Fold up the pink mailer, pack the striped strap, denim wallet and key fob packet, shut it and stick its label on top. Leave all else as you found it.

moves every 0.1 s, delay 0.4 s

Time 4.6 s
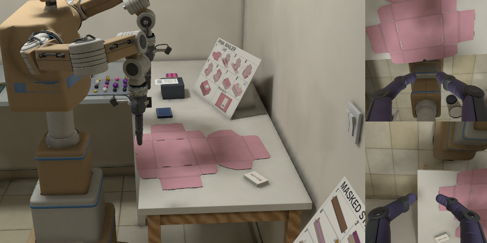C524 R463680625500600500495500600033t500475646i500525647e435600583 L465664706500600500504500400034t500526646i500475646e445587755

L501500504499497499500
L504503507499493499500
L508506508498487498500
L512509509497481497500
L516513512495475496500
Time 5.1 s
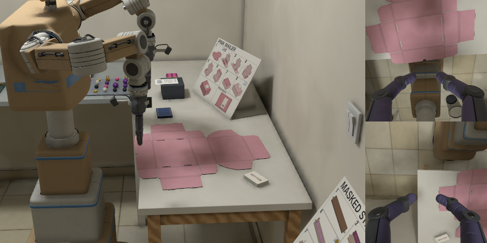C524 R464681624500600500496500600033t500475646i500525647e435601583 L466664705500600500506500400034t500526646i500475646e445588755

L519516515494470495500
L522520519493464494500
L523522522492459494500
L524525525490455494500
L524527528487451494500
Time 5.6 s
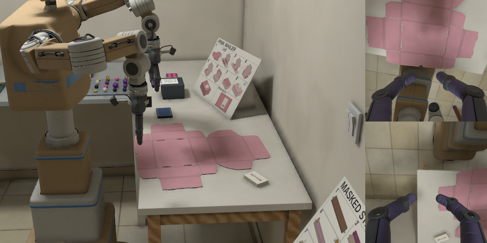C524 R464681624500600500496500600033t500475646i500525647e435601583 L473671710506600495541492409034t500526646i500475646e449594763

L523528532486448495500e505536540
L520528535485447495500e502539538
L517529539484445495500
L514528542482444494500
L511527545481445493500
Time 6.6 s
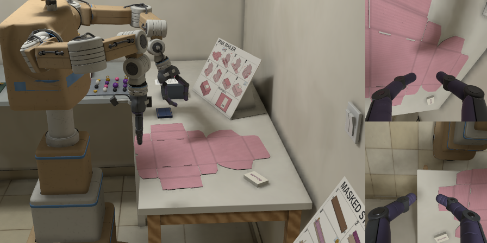C524 R464681624500600500495500600033t500475646i500525647e435600582 L494698745544590491571472565034t500526646i500475646e449626800

L494509535487468492500
L493507530489474493500
L494504523492480495500
L495502515495487496500
L497500508497493498500
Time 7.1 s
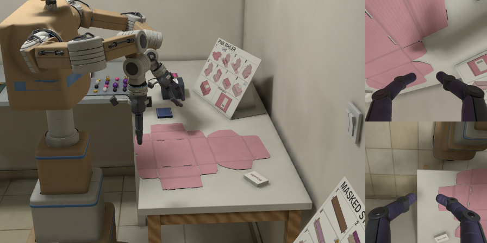C524 R464680625500600500496500600033t500475646i500525647e435600582 L494706765557582503507491599034t500526646i500475646e440636814

hold
hold
hold
hold
hold
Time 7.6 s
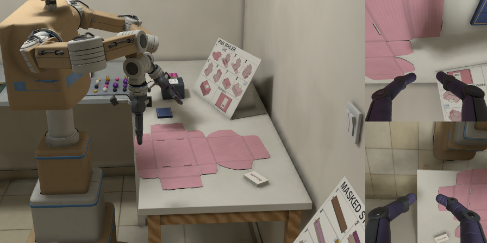C524 R464681625500600500496500600033t500475646i500525647e435600582 L492708773561579509485500599034t500526646i500475646e436639818

L500498499
L500498498
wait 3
R500500502
R509505507501498497500
R525514518502495491500
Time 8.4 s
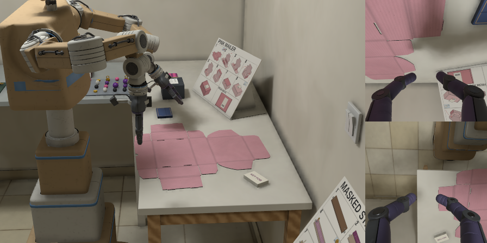C524 R464681625500600500496500600033t500475646i500525647e435600583 L492708772561579509486500599034t500526646i500475646e437639817

R543524531503493484500
R557533542504492479500
R563537548505493475500
R562537549505496472500
R555533546504499471500
R543527537502502474500
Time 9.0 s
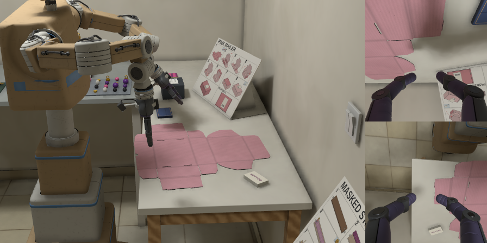C524 R477688634514599504488498599033t500475646i500525647e443606589 L492708772561579509486500599034t500526646i500475646e437639817

R530520526501503479500
R517512516501503485500
R507504508
hold
hold
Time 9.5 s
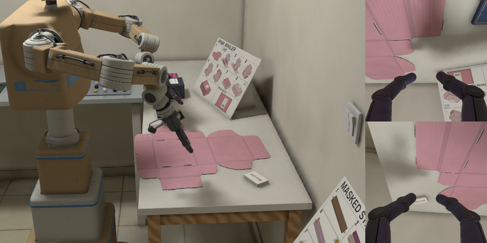C524 R505705656552585510484499599033t500475646i500525647e452623602 L492708772560579509486500599034t500526646i500475646e437639817

R499499500
R499500500 L499499500
R504515500 L504515500
R512536500e502522513 L511537500
R517551501500500499500e503529520 L516552501500500499500
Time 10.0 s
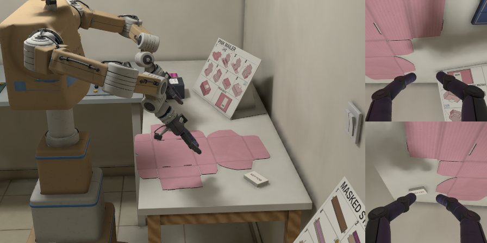C524 R509708659561579509485500599033t500475646i500525647e452626604 L492708772561579509486500599034t500526646i500475646e437639817

R518555501e502533525 L517554502
R512547501e500530524 L513545502
R506537501 L506536501
R498522502 L499522497
R491513504 L493513494
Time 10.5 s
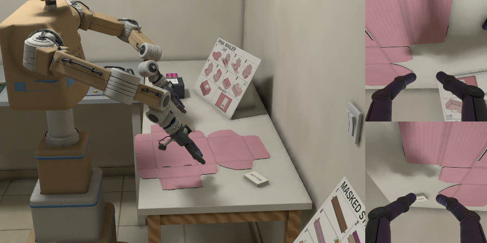C524 R514723659561579509486500599033t500475646i500525647e453636611 L498723773560579510485499599034t500526646i500475646e435646815

R486505503 L488505493
R480502501 L484502495
R473502498500501500500 L479502497500502500500
R466502497500502501500 L475502498
R461502497500503501500 L470502498500503500500
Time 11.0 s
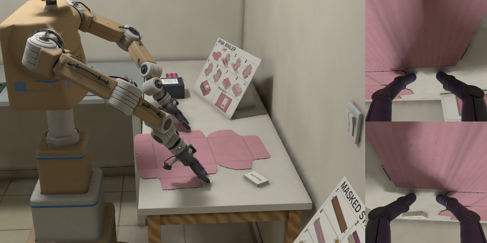C524 R516737660562578509486500599033t500474646i500524647e452644615 L499737772561579509485500599034t500526646i500475646e435651811

R457502497499503501500e494503489 L467502498499503501500
R458502497499503501500t500499500i500502500e495503491 L468502498499503501500
R461502496500502501500 L471502498500503501500i500499501
R467502497500502501500 L475502498500503501500
R472502497 L478502498
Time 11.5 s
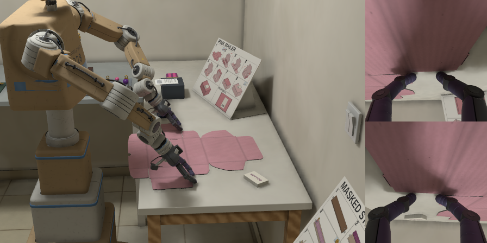C524 R501737659562578507489500599032t500475646i500524646e449645609 L488737770562578507488500599033t500525646i500476646e431651816

R482501498i500502501 L485502499
R491501499 Li500498500
Li500498500
hold
Rt500500501 Li500497500
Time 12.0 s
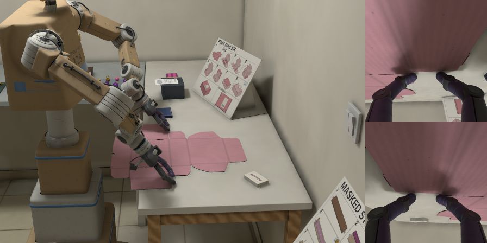C524 R485737658562578505493500600034t500474646i500525646e446646605 L477737769562578505492500600033t500525646i500476647e429651819

R497488505502499501500 L504491503493502500500t500501500
R495470512505498503500e499489489 L513476506483504500500i500497501
R486466523510497505500 L520471504475503500500i500500501
R472477534515495508500i500499500 L520479499470502500500i500501500
R463488541519493509500t500500499 L519489496468501500500
R460491543520493510500 L519493494467500501500e488501509
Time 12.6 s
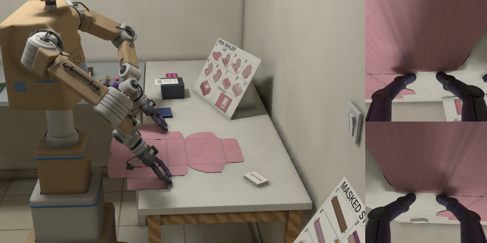C524 R483735659561579507492498600035t500474647i500526647e446644602 L477735769562578499493506600035t500526646i500474646e428646824

R459492543520493510500 L519494494466500501500i500501500e493507502
R461493543520493510500 L518495494467500501500e496513496
R461495543520493509500 L518495493467500500500
R461497543519493509500e493518506 L518495492468500500500
R468506539514494506500e495522514 L511497495477500500500
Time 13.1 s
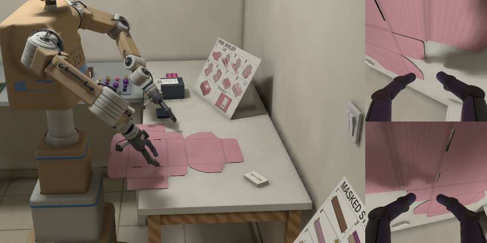C524 R468726678547581534485469594034t500474646i500525647e443646599 L488728767562568459494555583035t500526646i500474647e421643831

R475518536509496504500e496526523 L504498498489500500500
R485523526
R492520514
R496516504
R498513500
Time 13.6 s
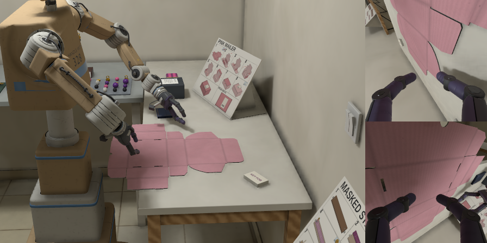C524 R449726700531573560483442579034t500474646i500525647e440656605 L496726764561541432494588548034t500526646i500475647e419653826

R499508499 L504498490
R499504499501500500500t500498501 L510499479
R499501499t500497502 L514499472
L514498470
L515498469
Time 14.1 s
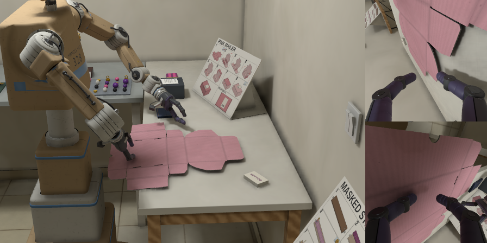C524 R447735705530572562483440578032t500476645i500525647e438662609 L496725764561541432494588547034t500526646i500475647e420653826

Rt500496501 L514498470
L514498471
Rt500496501 L514498470
R501495499t500495501 L510498478
R504489500 L504499490
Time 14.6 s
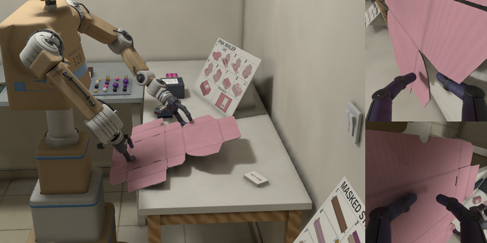C524 R446736705530572563483439578032t500476646i500525647e438662609 L504726750561540432494588547034t500526646i500475647e427657816

R514485505498502496500
R524485511496504491500t500499500 Lt500499500
R532489516495505488500t500502499e512499524
R535494517494506487500t500503499e511501530
R528502514495505489500
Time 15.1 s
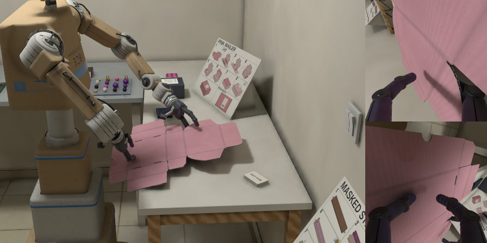C524 R448733705530572563483440578037t500472647i500525647e439661609 L509726739561541432494588547035t500526646i500475647e430659809

R518511509496504492500
R507516503
R501517500
R499514500 L499497499
Rt500493503
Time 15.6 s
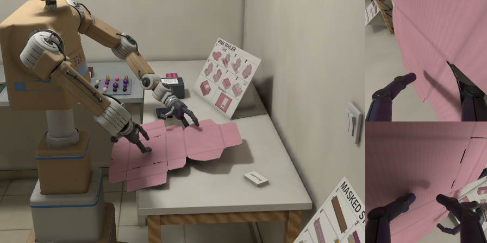C524 R464731713548569553479450584034t500474646i500525647e442662621 L509726740561540432494588547034t500526646i500475647e430659809

R497506500500499500500t500490504 Lt500497500
Rt500488505
Rt500486505 Lt500496500
R497505501t500484505 L499497499500500500500
Rt500483505 L491489499502505494500t500496499
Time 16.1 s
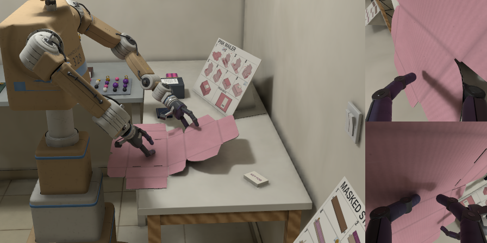C524 R466735713551569551479452585026t500482643i500525647e441664623 L509726740561540432494588547036t500528646i500475647e430659809

Rt500482505 L479478498505513485500t500496499e499487517
Rt500481505 L468472498508518478500t500496499
Rt500479505 L463473499509518477500
Rt500479505 L459477499510518476500
Rt500478505 L456481498511517476500
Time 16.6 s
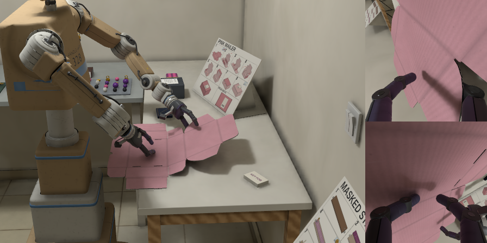C524 R465735713552569551478452585028t500481644i500525647e441664623 L507723739560538430502587549035t500526646i500475647e430657813

Rt500477504 L454488498512515476500
Rt500476504 L452493498513514477500e491490515
Rt500476504 L453499498513512479500e489495513
Rt500476504 L455505497512510481500e486502511
Rt500476504 L460509497510509484500e486507507
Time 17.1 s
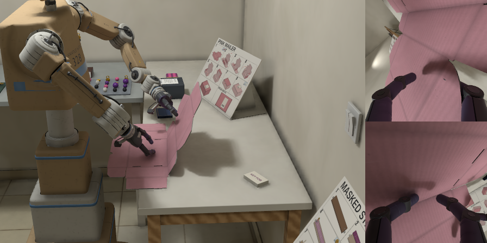C524 R465735713552568552478452585029t500479645i500525647e441664623 L487711738551529419551566555033t500525646i500475647e425649824

L463510497509508485500e485508506
L473508497507506490500e488507504
Rt500476504
L510495497498498505500
L532488498493493513500
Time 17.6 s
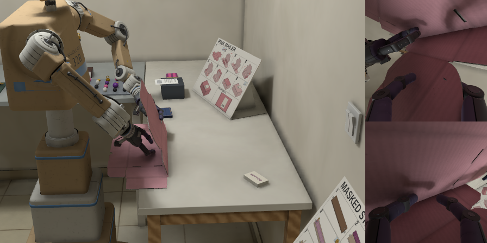C524 R465734714551568552478452585031t500477645i500525647e442664623 L465714738545529416578532553034t500526646i500475647e418650829

Rt500475503 L547487500490490519500
L551491503488489522500t500499500
L548497511487488523500
L541502519487488522500t500501500
Rt500475504 L524505530489490518500
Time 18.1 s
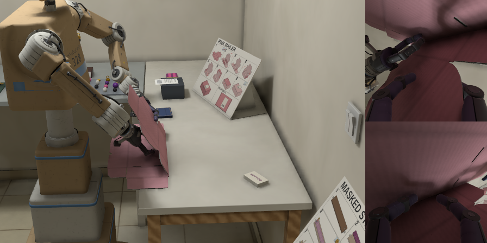C524 R465734714551569552478452585031t500478645i500525647e442664623 L468713737545529416576537553032t500524646i500475647e419650829

L506505541493493513500t500501500e489496510
L492504549496495508500t500501500e482491518
L487502550498496505500e481490519
L489502535499497503500
L495500515
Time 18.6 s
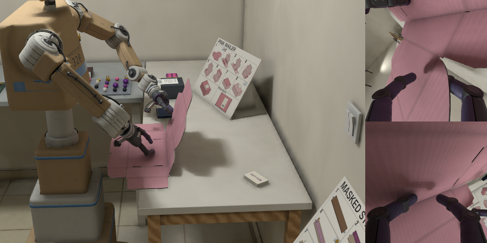C524 R465734714551569552478452585031t500477644i500525647e441664623 L487713747550528418546572552033t500524646i500475647e419651828

L499499501
Rt500475505
hold
hold
hold
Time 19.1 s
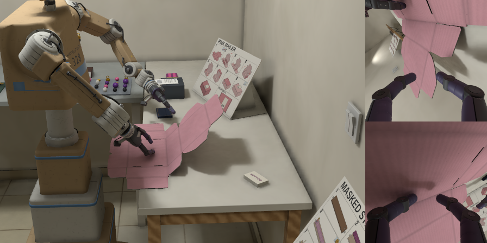C524 R465734714551568552478452585032t500477644i500525647e441664623 L483714764552529420539576552034t500525646i500475647e413648833

L500500499
hold
hold
R503508499499497511500 L480497502498499507500
R506508500497494522500e511486499 L459495505495498513500
R506508500496492528500t500476504e517480509 L446495507494497516500
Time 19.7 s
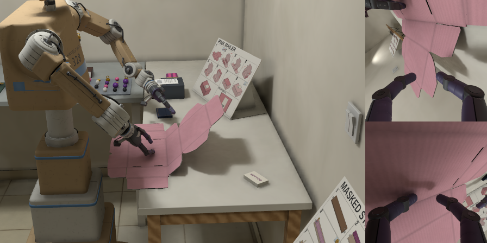C524 R465734714551569552478452585032t500477645i500525647e442664623 L483715764552529420539576552034t500525646i500475647e413649833

R504509499495491530500 L443497507494498517500
R501509498496494523500 L442501500494497517500
L444507491494497515500
R495509497500499503500t500477503 L446512482495496513500
L447515478497496512500
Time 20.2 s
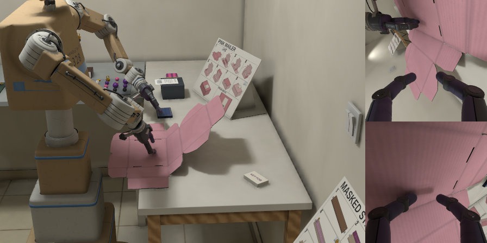C524 R467734715521583552486450586032t500476645i500525647e448656626 L464714767549533419520586548034t500525646i500475647e403642841

Rt500478503 L449516477497496511500
L448517477497496511500e493519493
Rt500479504 L451518476497496511500e495523490
L453521474498496511500
L464527469498497508500
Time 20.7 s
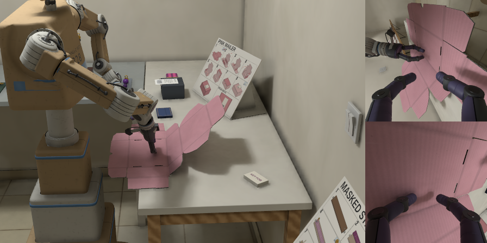C524 R467734715513585551488451586033t500476645i500525647e450654628 L436720759546539420495591541034t500525646i500475647e394645842

Rt500480504 L477533464499498504500
L499528465
L520517472500499501500
L528499483497496508500
L523485492492492516500
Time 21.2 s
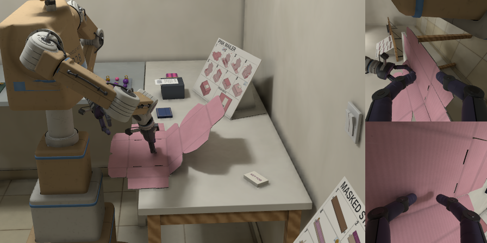C524 R467734715513585551488451586033t500476645i500525647e450654628 L417734744545542421480591536034t500525646i500475647e391661833

Rt500480504 L516477500488489522500e509485511
L515476503486487525500
L516478504486486526500
L518480504486486526500t500495499
Rt500481504 L520483504485486525500t500493499
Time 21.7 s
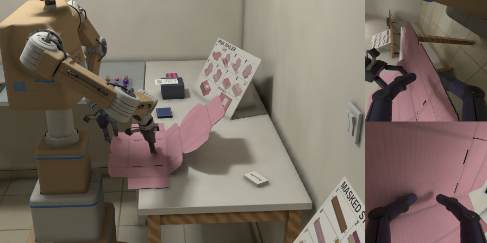C524 R467734715513585551488451586032t500476645i500525647e450654628 L426733737545542421459588524036t500528646i500475647e396663830

Rt500481503 L522486504485486525500t500491499
L523491505485486525500t500490499
L525494505486486525500t500490498
L527499505486485526500t500490498e511496499
Rt500481504 L529502505486486525500
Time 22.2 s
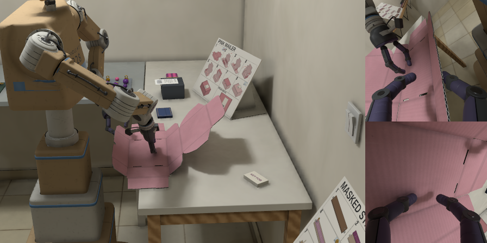C524 R468734715513585551488451586032t500476645i500525647e450654628 L434725739544543421422561489039t500531647i500475647e397657835

L532507504488488521500t500492498
L532512503491491516500
L523510502496494509500
L510503502499497503500t500495499
L495491502499497503500
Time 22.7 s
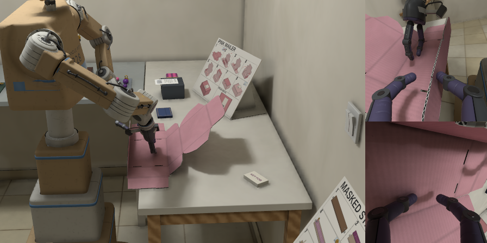C524 R468734715513585551488451586032t500477645i500525647e449654628 L448725741544542421410517459033t500525646i500475647e402656834

L484479505498497506500t500496499
L488471515499499506500
L502469528500503503500t500499499
L517482536500506501500
L527498539500506500500t500503501
